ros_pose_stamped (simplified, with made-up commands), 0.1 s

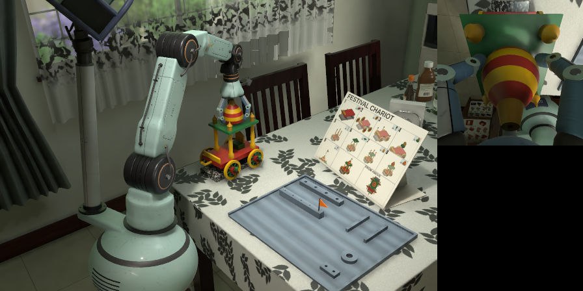R 491 50 224, 0 0 -100, -71 -70 0, 79, tips 0 -46 146, 41 23 146, -43 25 146. Base. Camera -853 -871 961, 71 53 -47, 57 -82 -6
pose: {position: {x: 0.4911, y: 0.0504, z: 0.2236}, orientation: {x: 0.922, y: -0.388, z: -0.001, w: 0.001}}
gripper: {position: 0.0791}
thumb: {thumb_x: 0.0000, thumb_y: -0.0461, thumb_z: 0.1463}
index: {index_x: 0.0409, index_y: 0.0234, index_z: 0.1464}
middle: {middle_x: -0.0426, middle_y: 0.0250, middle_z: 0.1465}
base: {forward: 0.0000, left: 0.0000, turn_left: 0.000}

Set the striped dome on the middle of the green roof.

pose: {position: {x: 0.4911, y: 0.0501, z: 0.2169}, orientation: {x: 0.922, y: -0.388, z: 0.005, w: -0.003}}
gripper: {position: 0.0646}
thumb: {thumb_x: 0.0000, thumb_y: -0.0258, thumb_z: 0.1416}
index: {index_x: 0.0153, index_y: 0.0076, index_z: 0.1394}
middle: {middle_x: -0.0169, middle_y: 0.0109, middle_z: 0.1405}
